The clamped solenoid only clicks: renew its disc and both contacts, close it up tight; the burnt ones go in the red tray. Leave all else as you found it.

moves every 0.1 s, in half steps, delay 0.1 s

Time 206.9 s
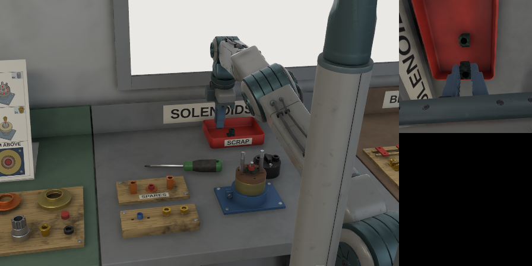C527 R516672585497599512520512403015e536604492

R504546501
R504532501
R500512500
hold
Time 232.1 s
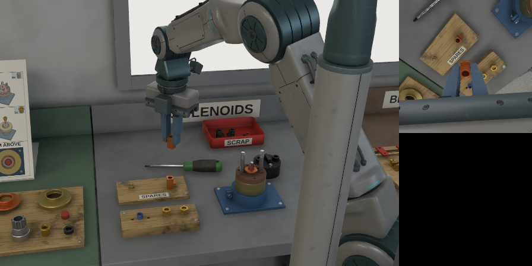C527 R492642512500600500579500439015e532552440

R621480496498570498500e544468469
R619488497500570498500
R615498497500566500500
R603502497500558500500
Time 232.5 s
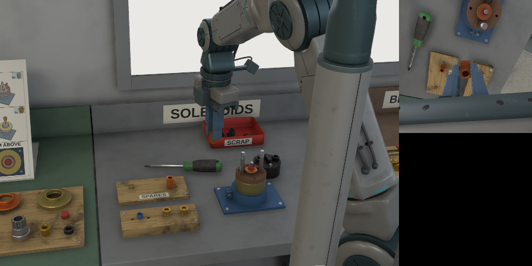C527 R515640511500600500542500409015e541546435

R572504497500542500500
R542504500500526498500
R520504499500512498500
R512502500500506498500
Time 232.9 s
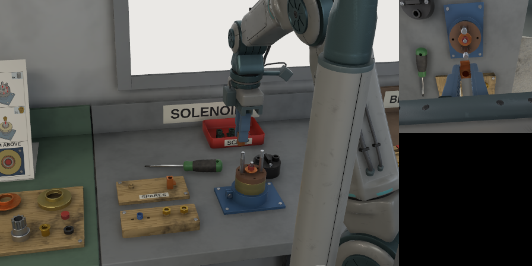C527 R526641510500600499521499402015e544545433

hold
hold
hold
R500508500
R500516500500502500500
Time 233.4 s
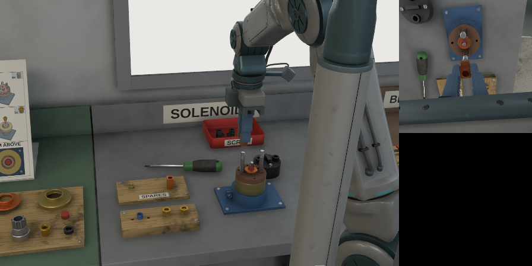C527 R527641510501600499520499402015e544545433

R500522500
R500520502500502502500
R502516500
R502514500
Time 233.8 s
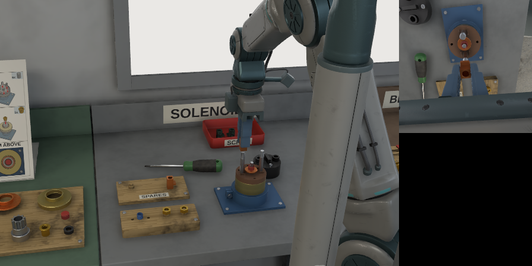C527 R527645511500600499519499402015e543545435

R500514500
R500514500
R500508500
hold
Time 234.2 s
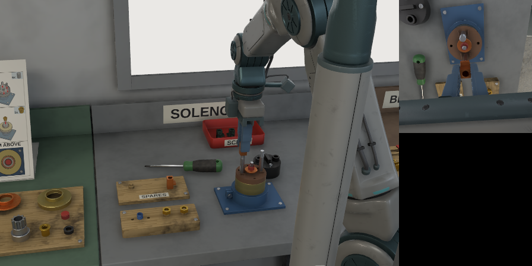C527 R527648511500600499519499402015e542546436

hold
hold
R500510500
R500522500
R500538500
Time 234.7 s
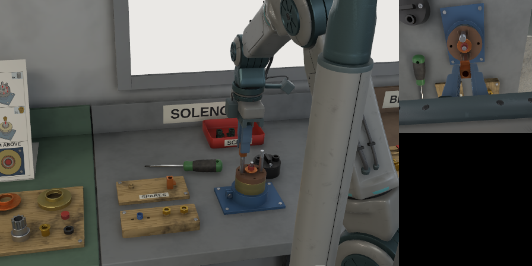C527 R527649510500600499519499402015e541546437

R500546500
R500544500
R500534500
R500522500
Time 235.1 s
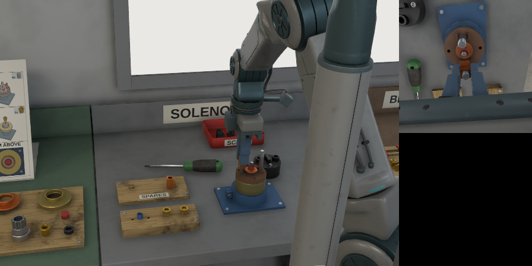C527 R527658510500600499519499402015e539548440

R500516500
R500508500
hold
hold
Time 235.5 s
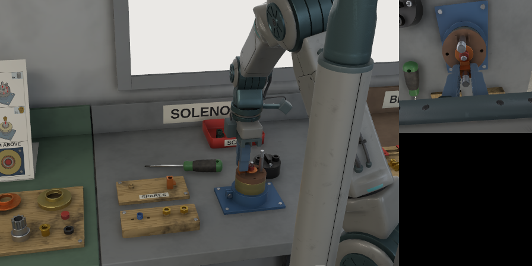C527 R527659511500600500519500402015e538549441

R500504500500500500510
R500504500500500500509
hold
hold
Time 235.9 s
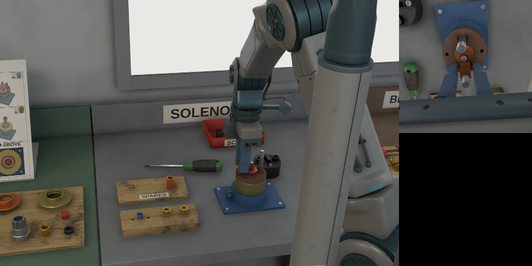C527 R527660511500600500519500402024e538549441

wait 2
R500486500
R500470500
R502446500
R500434500
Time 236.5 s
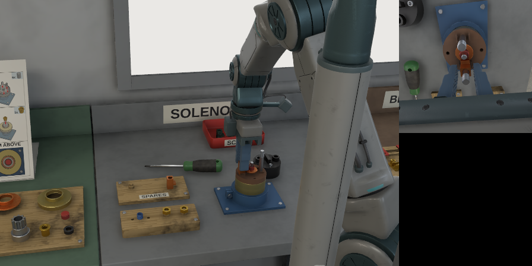C527 R527656511500600500519500402024e540547439

R490438501
R474458504
R445486512
R419512516
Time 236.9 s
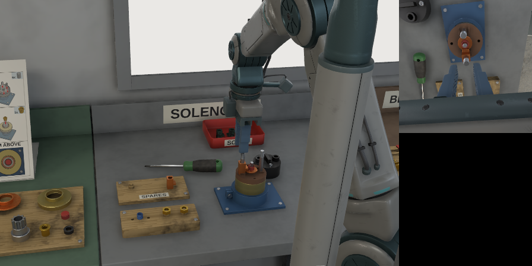C527 R524646511500600500519500402024e541546436

R402534519
R396546519e425546529
R398556519500502500500e424552531
R402562519
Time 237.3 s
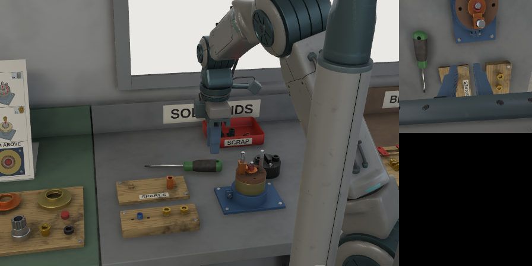C527 R504652515500600500519499402024e527555442

R414566517
R425564515
R447548510
R471530506
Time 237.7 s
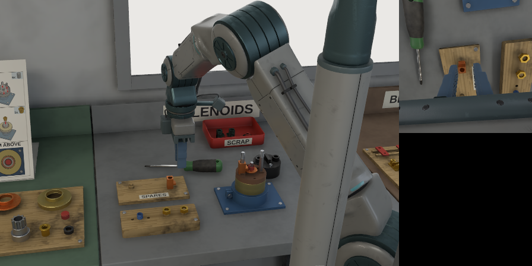C527 R487665518501600499518499402024e516565448

R488514502
R494508501
hold
hold
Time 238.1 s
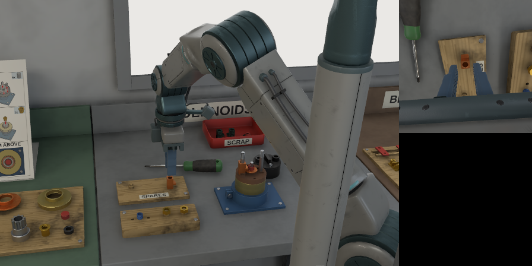C527 R485668519500600500518500402024e515567449

hold
hold
R500508500
R500516500
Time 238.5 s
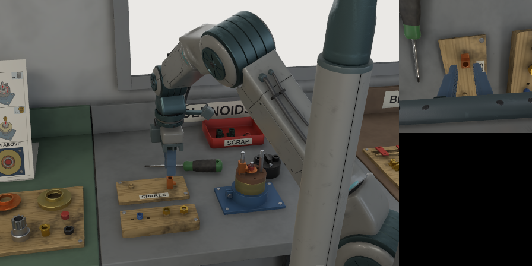C527 R485668519500600500518500402024e515567449

R500528498500498500500
R500534500
R500532500
R500524500
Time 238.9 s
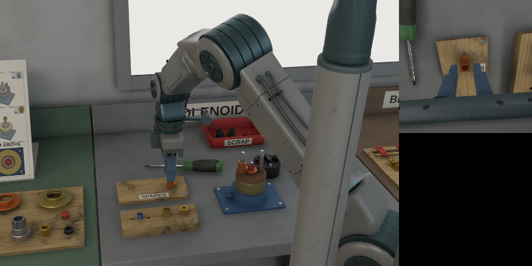C527 R485674519500600500519500402024e513569451

R500512500
hold
hold
R500500500500500500476
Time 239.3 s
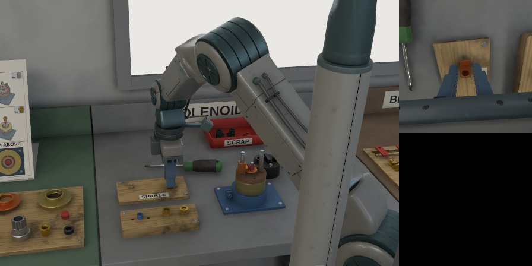C527 R485676519500600500519500402024e513570451

hold
hold
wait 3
R500486500
R500472500500496500500
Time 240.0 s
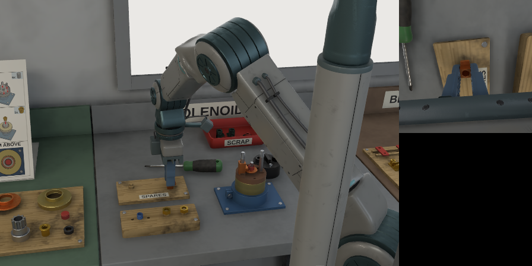C527 R484676519500600500519500402015e513569451

R502454500500478500500
R506444499500454500500
R514434498500428500500
R522430499500410500500
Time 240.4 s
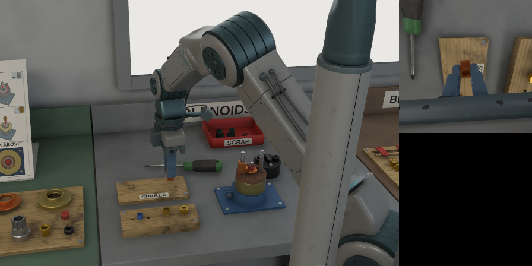C527 R485667519500600500539500408015e518564449

R534430497498400500500
R542434496498398500500
R552440494500398500500
R558446494500398500500
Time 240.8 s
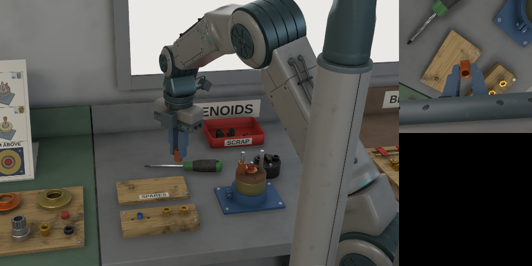C527 R492654518500600499589500454015e531556448

R564456493500398500500
R568462492500398500500
R572466491500396500500
R574470491500396498500
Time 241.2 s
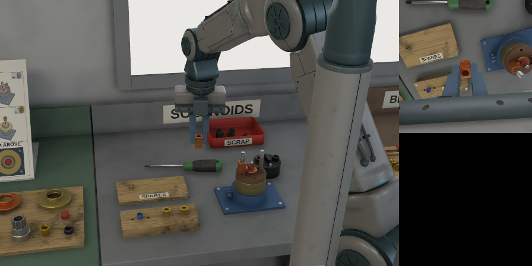C527 R506644516500600500595500531015e543549445

R576478493500398498500
R576482493500398500500
R578488493500398500500
R580492492500396500500e535486479
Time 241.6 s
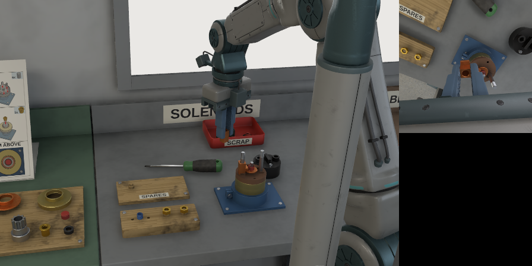C527 R520640515500600500559500581015e553545441

R578498493500398500500
R572502491500406500500
R554504494500428500500
R534504495500454498500
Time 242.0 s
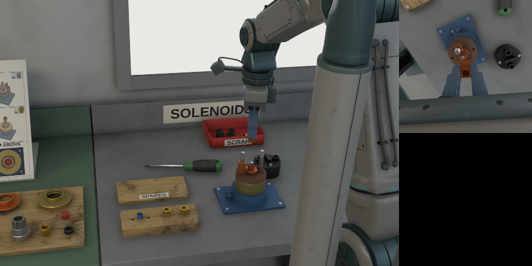C527 R535640513500600499497501600015e559543438

R516504498500476498500
R508502499500488500500
hold
R502500500500498500500
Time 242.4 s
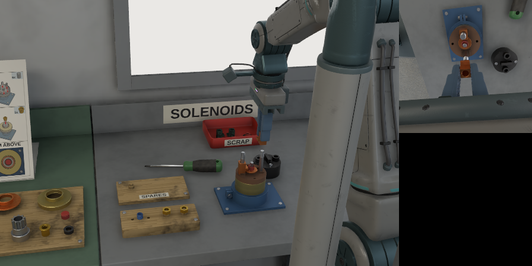C527 R538641513500600499480501598015e560543438

R500500500
hold
hold
R500508500
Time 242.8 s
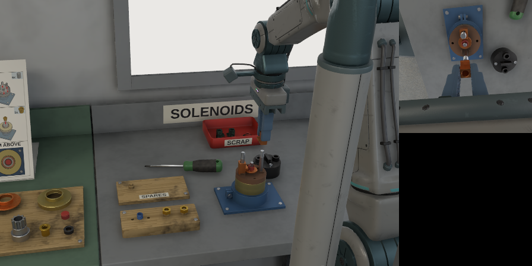C527 R538641513500600499480501598015e560543438

R500516500
R500520502
R500518502
R500516500
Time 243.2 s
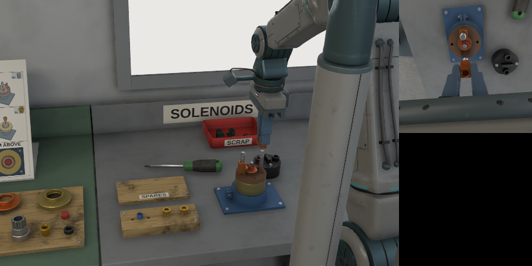C527 R538644513500600499480501598015e560544439

R500516500
R500514500
R500512500500498500500
R500508500
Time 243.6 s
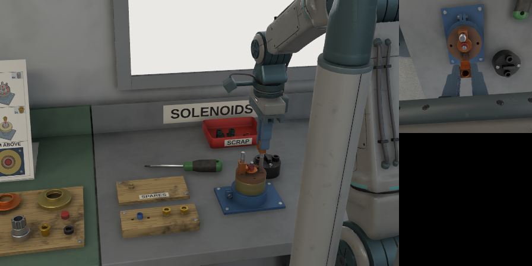C527 R538647513500600499479501598015e559544441

hold
hold
hold
R500510500
R500522500
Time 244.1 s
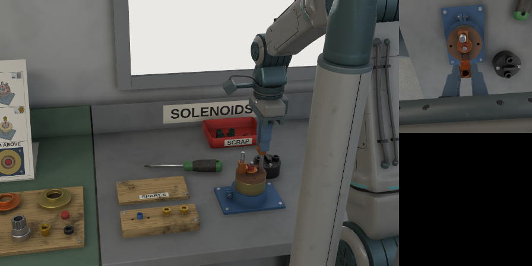C527 R538649513500600499479501598015e559544441

R500538500
R500546500
R500544500
R500534500
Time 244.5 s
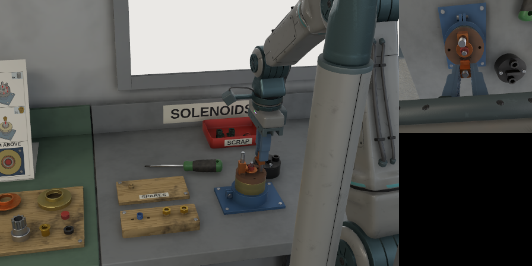C527 R538656513500600499479501598015e558546445

R500522500
R500516500
R500510500
hold
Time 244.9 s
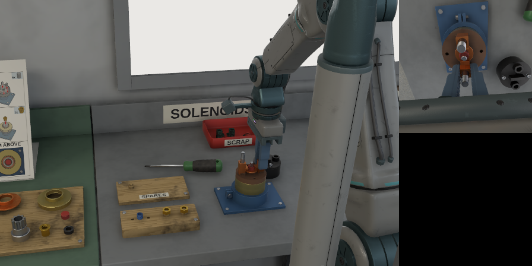C527 R538659513500600499479501598015e557547447

hold
R500504500500500500510
R500504500500500500509
hold
hold
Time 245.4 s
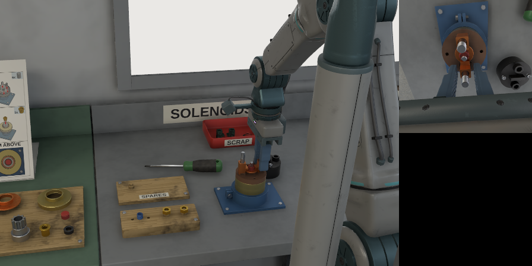C527 R538660513500600499479501598024e557547447

hold
hold
R500488500
R500474500
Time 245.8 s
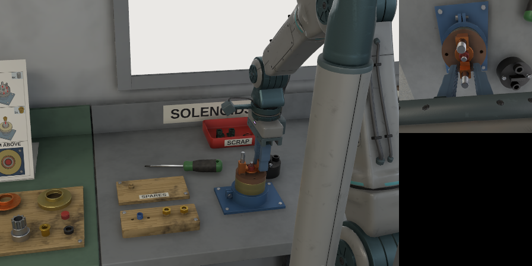C527 R538659513500600499479501598024e558547447

R500452500
R500438500
R493438497
R483452492
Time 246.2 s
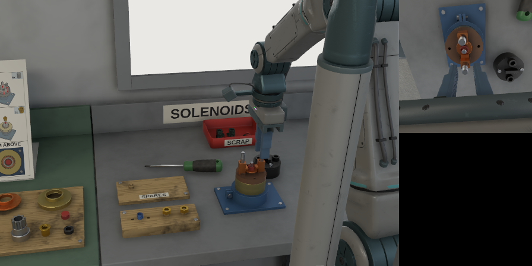C527 R537647513500600500479500598024e559544441

R457476482
R433492471
R413506460
R403514458
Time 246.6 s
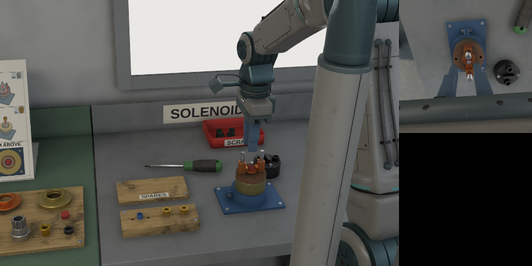C527 R526646508500600499479501598024e557544438

R401524456
R401528458500500500497
R403530456
R403532458
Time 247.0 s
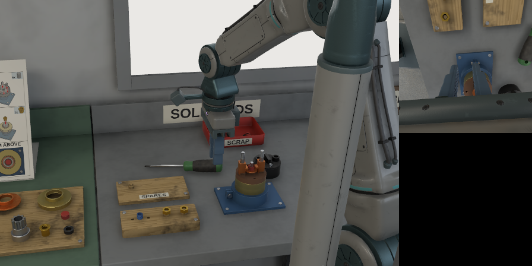C527 R506651499501600500479500598021e550545440

R403536458
R405538459
R405542457e441524511
R409544459e439526509
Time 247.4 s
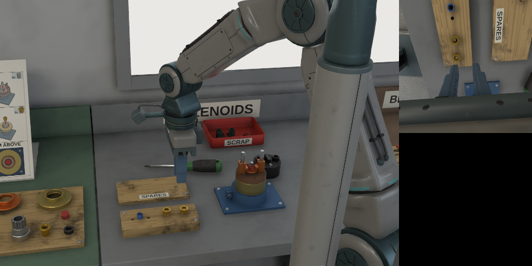C527 R487658491501600500479500598021e540549442

R416546462e441528511
R427544470e449528512
R450534477e463522508
R470520486e478514503
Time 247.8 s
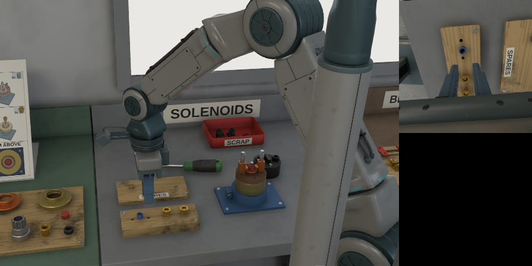C527 R471668484501600500479501598021e529555444

R487508494e490506501
R494504499e494502501
hold
hold
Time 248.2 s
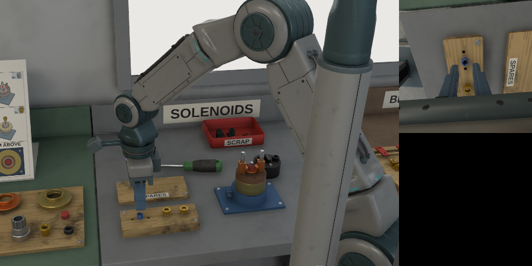C527 R470668484501600500479500598021e527556445

hold
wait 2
R500508500
R500518498
R500532498
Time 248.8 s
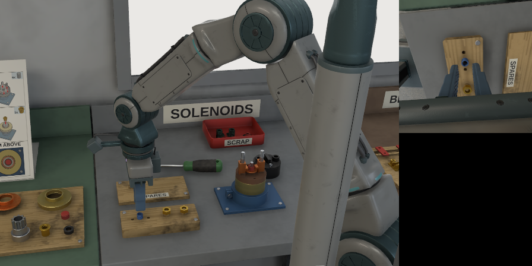C527 R470671483501600500479500598021e527556445

R498538500
R500536500
R500526500
hold
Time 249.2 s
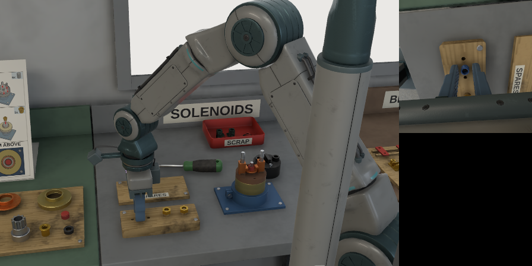C527 R470677483501600500479500598021e524559447

hold
R500500500500500500494
hold
R500500500500500500495
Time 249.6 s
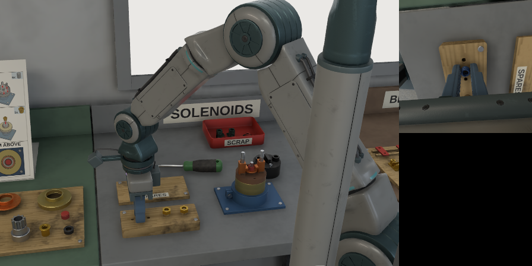C527 R470677483501600500479500598013e524559447

hold
R500500500500500500495
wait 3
R500488500
R502470500
R507440503
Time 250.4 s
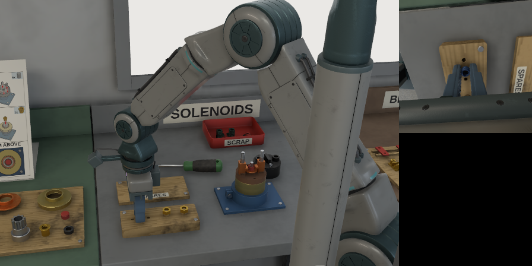C527 R470675483501600500479500598013e525558447

R517418508
R539408518
R563414527
R582428536
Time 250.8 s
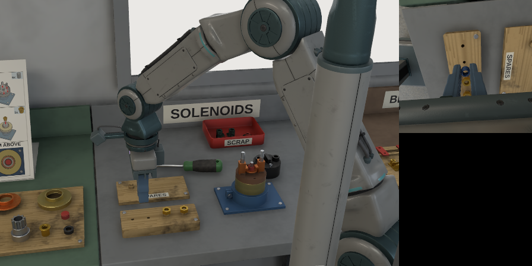C527 R475660486500600500479500598013e535551442

R591442541
R598454546
R602464548
R606474547
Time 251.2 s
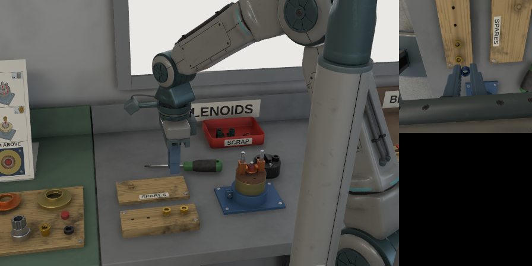C527 R493649494500600500479500598013e547546439

R606480549500502500500
R608488549
R606494549
R602500546
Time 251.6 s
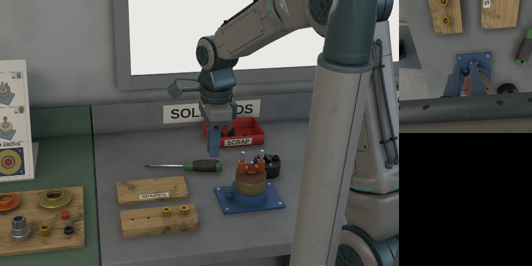C527 R517645505500600499480501598013e555544438

R591504541
R565506529
R539506518
R518504510
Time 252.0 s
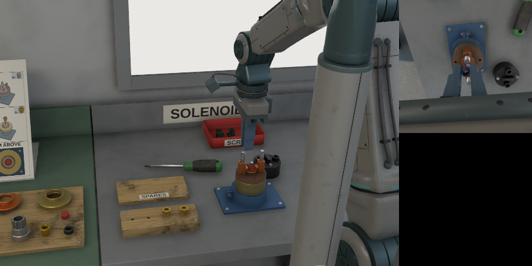C527 R531646511500600499480501598013e558544440

R509502505
R504500501
hold
R500500500
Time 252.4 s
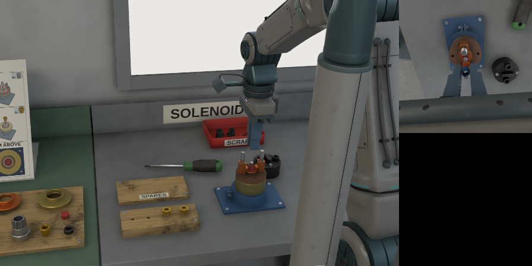C527 R532646512500600499480501598013e559544440

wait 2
R500508500
R500518500
R500534500
R500542500e486510516
